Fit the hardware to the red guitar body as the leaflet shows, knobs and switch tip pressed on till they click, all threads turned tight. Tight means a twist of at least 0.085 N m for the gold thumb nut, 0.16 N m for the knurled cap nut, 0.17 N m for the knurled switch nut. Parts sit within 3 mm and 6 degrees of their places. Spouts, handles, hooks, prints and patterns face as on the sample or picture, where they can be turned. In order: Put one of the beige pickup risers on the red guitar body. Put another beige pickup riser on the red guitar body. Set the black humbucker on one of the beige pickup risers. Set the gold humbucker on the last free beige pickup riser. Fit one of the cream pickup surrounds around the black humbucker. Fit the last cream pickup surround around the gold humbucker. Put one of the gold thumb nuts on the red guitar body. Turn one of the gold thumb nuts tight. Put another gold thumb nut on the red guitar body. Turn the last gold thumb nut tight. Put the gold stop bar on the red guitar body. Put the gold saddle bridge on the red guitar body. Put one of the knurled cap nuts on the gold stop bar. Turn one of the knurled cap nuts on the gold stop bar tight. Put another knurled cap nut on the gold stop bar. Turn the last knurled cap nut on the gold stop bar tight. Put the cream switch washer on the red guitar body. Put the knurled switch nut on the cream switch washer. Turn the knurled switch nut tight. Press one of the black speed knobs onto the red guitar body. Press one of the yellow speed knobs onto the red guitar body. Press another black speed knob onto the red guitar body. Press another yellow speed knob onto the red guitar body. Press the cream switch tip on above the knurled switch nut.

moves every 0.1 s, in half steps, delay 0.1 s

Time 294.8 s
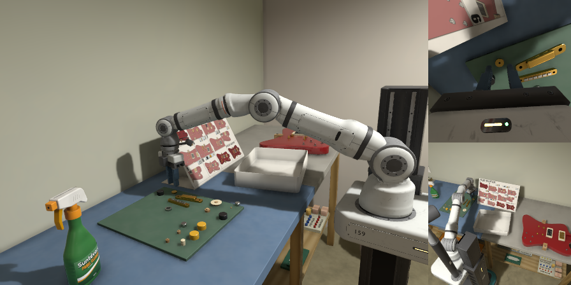C515 R454612518500600500566500425030e539533488

R500510500500502500500
R500522500
R500532500
R500536500
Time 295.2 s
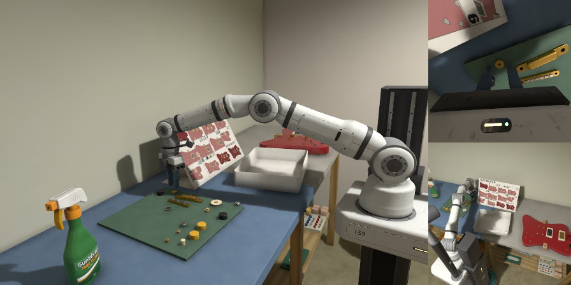C515 R454614518500600500565500424030e539534488

R500532500
R500524500
hold
hold
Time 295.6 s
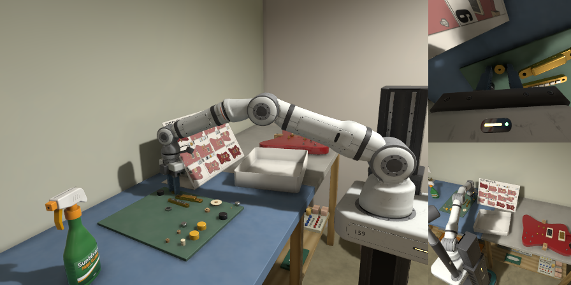C515 R454620518500600500565500424030e538536488

hold
R500500500
R500500500500500500485
hold
hold
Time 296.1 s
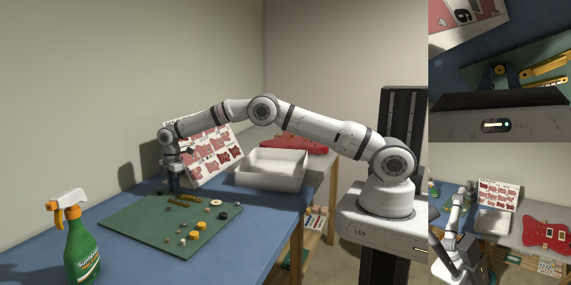C515 R454620518500600500565500424022e538536488

hold
hold
R500500500500500500494
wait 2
R500480500
R502458500500498500500
R518432493500494500500
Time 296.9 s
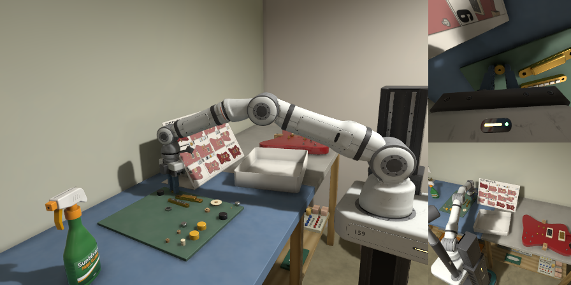C515 R454618518500600500565500424020e538536488

R541422487500490500500
R571418481500486500500
R599424479500484500500
R615436484500484498500
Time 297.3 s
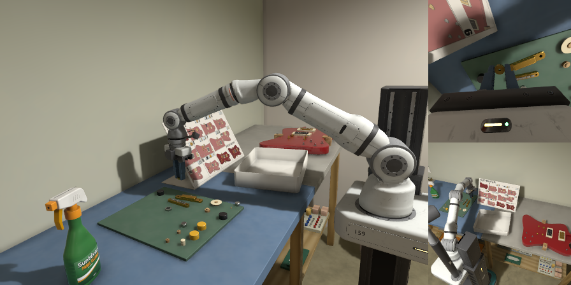C515 R464603516499600500571500430020e546521486

R624446493500484498500
R627458511500482498500
R628464525500482498500
R625472543500482498500
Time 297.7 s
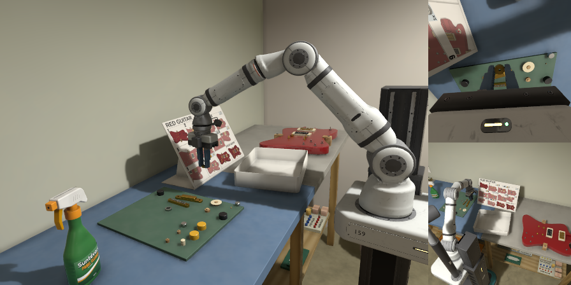C515 R489592515499600500579501439020e565498482

R620480556500482498500
R617486568500484498500
R612490574500484498500
R606494583500482500500
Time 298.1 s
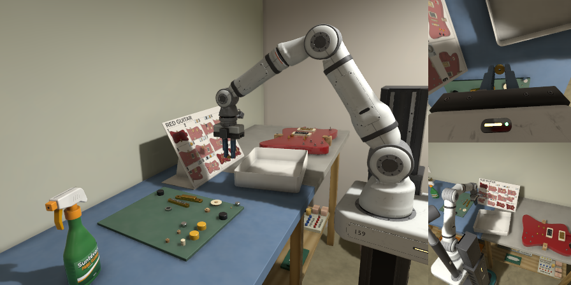C515 R513588527500600500586500448020e582487483

R601496589500482500500
R597500595500484498500
R593502600502484498500
R588504602502482498500
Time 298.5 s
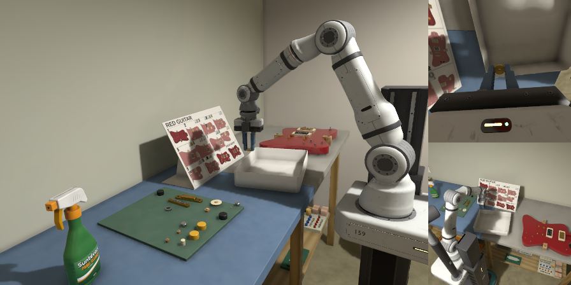C515 R534588545500600499591500459020e592484488

R584504604502482500500
R580506609500484500500
R576510613500484500500
R572510615502482498500
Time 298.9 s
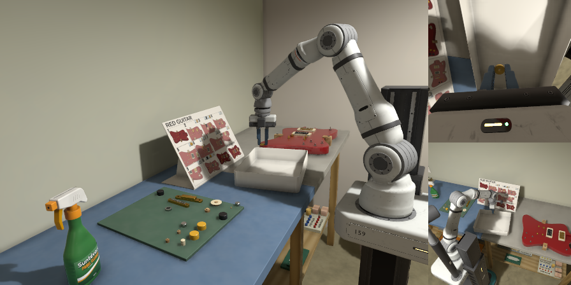C515 R551589566500600499596500471020e597486497

R568510615502482498500
R564510616502482500500
R563512620502484500500
R561514620502484500500
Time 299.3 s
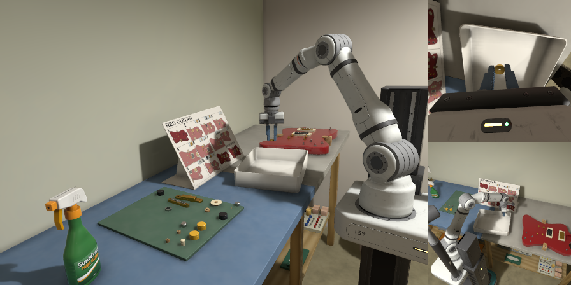C515 R565591589500600500599500483020e600492511

R559514618500484500500
R554512614500484500500
R548510605502486500500
R536510584502488500500
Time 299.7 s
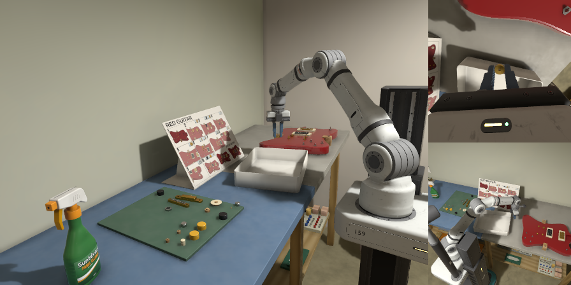C515 R577594613500600499600500495020e603505527

R527508562502490500500
R515504535
hold
hold
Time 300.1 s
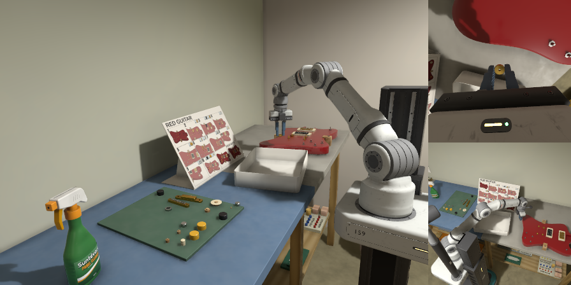C515 R582595624500600500600500500020e605515536

hold
hold
hold
R498498500
hold
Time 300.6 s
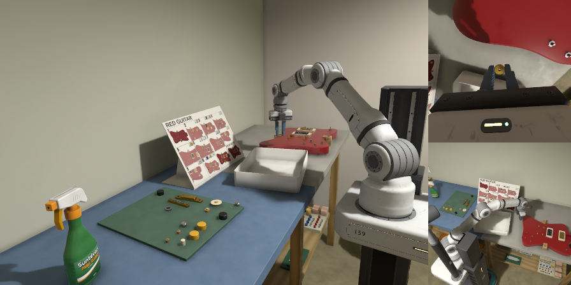C515 R582595624500600500600500500020e605515536

hold
hold
B498500500
B493500499
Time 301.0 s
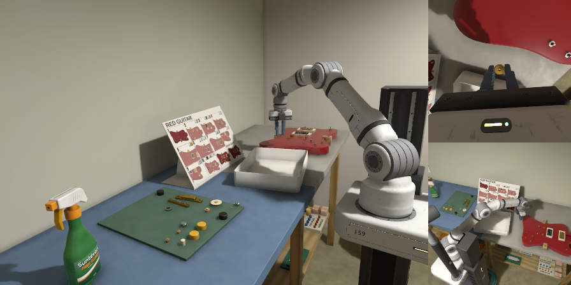C515 R582595624500600500600500500020e605515536

B484500497
B476500495
B469500493
B463501490
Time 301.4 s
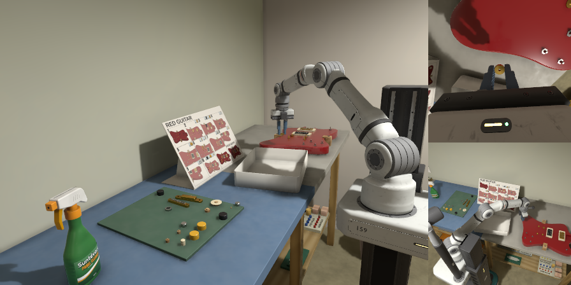C515 R587595630500600500600500500020e608515541

B458501488
B455501489
B454502490
B454502491
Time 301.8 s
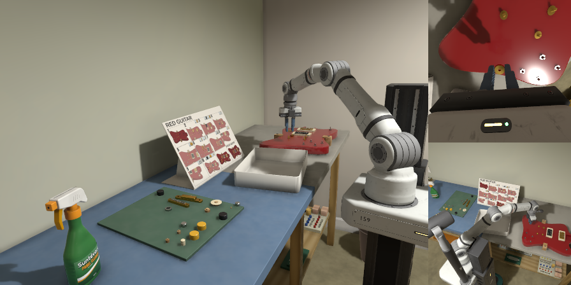C515 R601595645500600500600500497020e620515555

B457503494
B461503498
B468503501
B475504505
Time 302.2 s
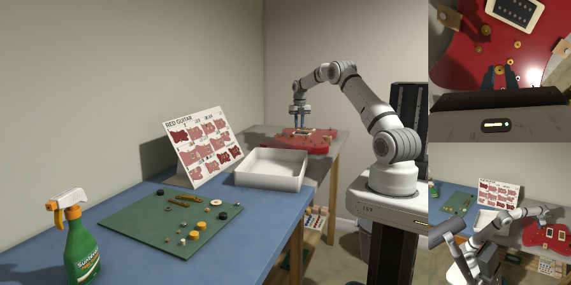C515 R618595660500600500600500493020e634515570

B483504506
B491504507
hold
hold
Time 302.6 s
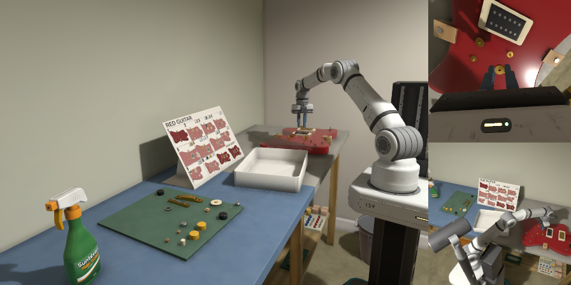C515 R622595665500600500600500493020e639515575

hold
R500500500
hold
hold
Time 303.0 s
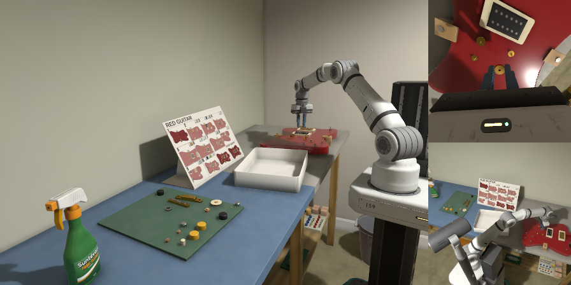C515 R621595664500600500600500494020e638515575

hold
hold
R510504501 B500500500
R520510505
R533518508
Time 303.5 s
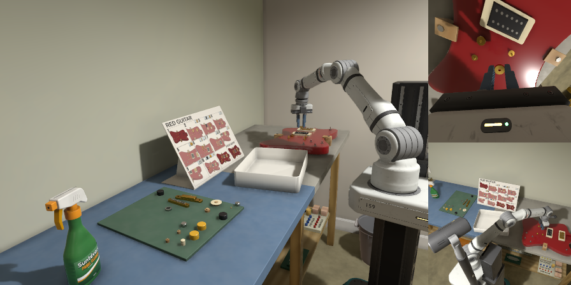C515 R621595664500600500600500494020e639515575

R537524511500498500500
R531526508
R518522505
R508512501
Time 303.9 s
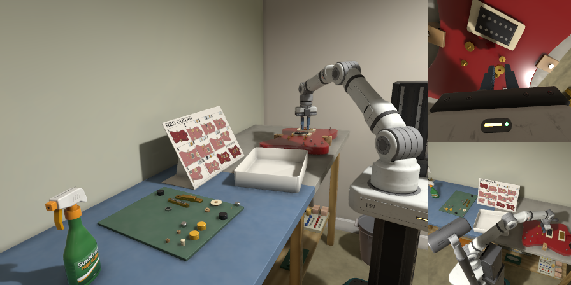C515 R628600666500600500600500495020e642516577

R504504502
hold
hold
R498512498
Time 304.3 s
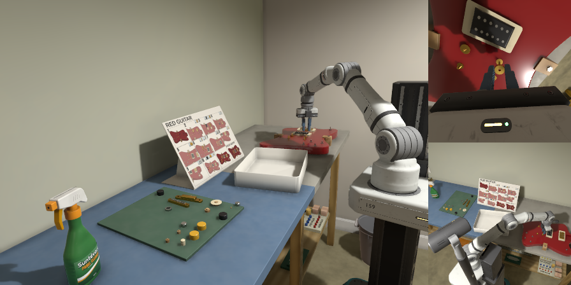C515 R629601666500600500600500495020e642517577

R498524498
R500530498
R500526500
hold
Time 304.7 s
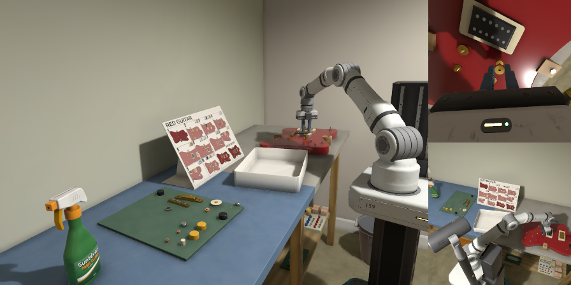C515 R629605666500600500600500495020e642518578

R500506500
hold
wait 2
R500508500
R500516500
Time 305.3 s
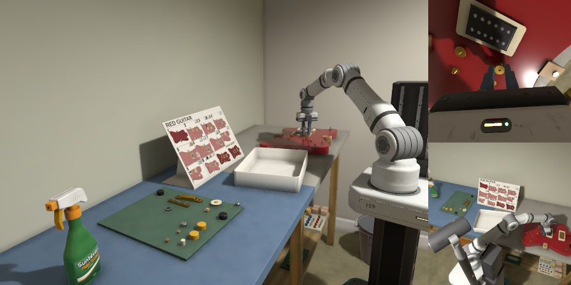C515 R629607666500600500600500495020e642519579

R500516500
R498508500500508500500
R500502500500546500500
R500502500500590500500
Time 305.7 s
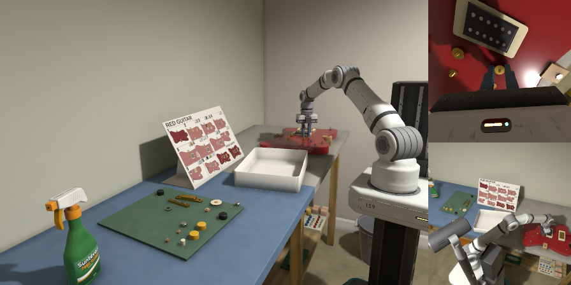C515 R629610666500600500600500493020e642520579

R500502500500614500500
R500502500500618500500
R500502500500618500500
R500502500500620500500
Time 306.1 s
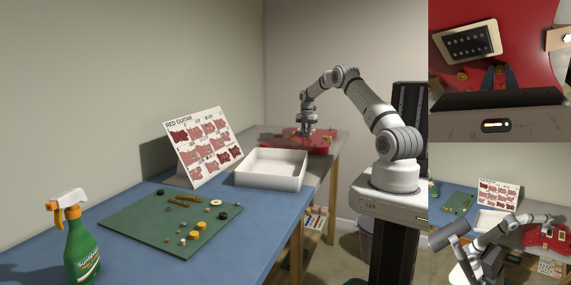C515 R629610666500600500571500430020e642520579

R500502500500620500500
R500502500500620500500
R500502500500620500500
R500502500500620500500
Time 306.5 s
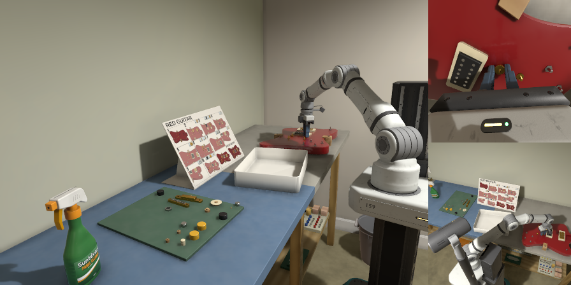C515 R629610666500600500496500400020e642520579

R500502500500620500500
R500502500500620500500
R500502500500618500500
R500502500500618500500
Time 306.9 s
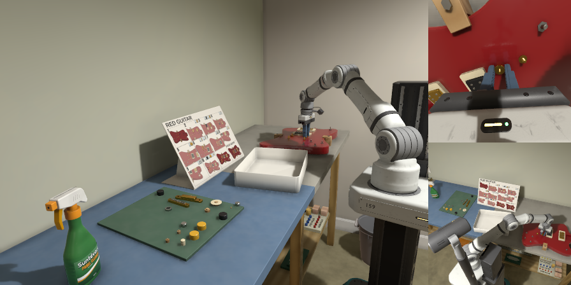C515 R629610666500600500422500437020e642520579

R500502500500620500500
R500502500500620500500
R500502500500620500500
R500502500500620500500
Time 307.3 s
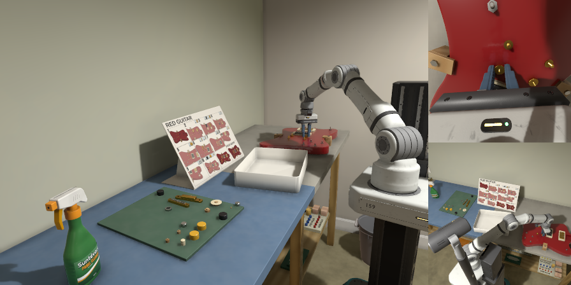C515 R629610666500600500401500515020e642520579

R500502500500620500500
R500502500500620500500
R500502500500620500500
R500502500500618500500
